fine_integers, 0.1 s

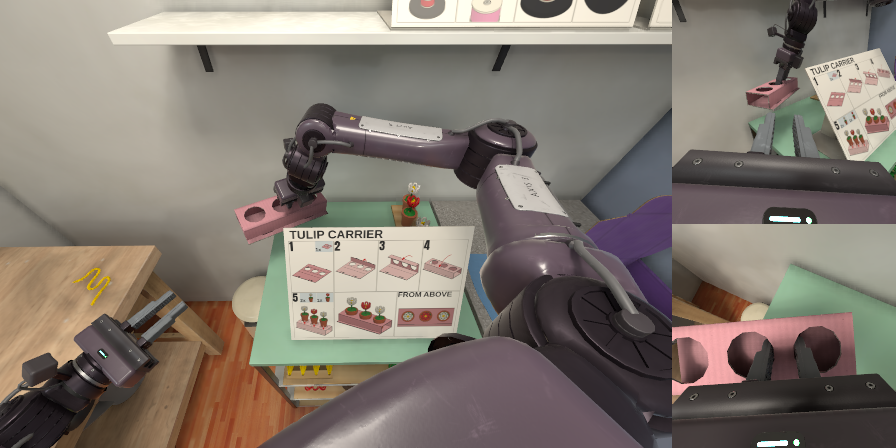R 613 -211 1080, 50 1 -87, -1 -100 -2, 25. L 449 106 1108, 41 -91 -1, -89 -40 -24, 22. Base. Head -32 47. Camera 123 -41 1544, 57 -35 -74, -52 -85 0
61323,-21107,108011,-30220,237,-8015,2542,44926,10595,110799,14482,-12022,16726,2150,0,0,0,-5512,8277

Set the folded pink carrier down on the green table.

62127,-24944,104154,-30548,1828,-7613,1550,44933,10583,110806,14469,-12014,16733,2150,3,2,1,-5506,8276
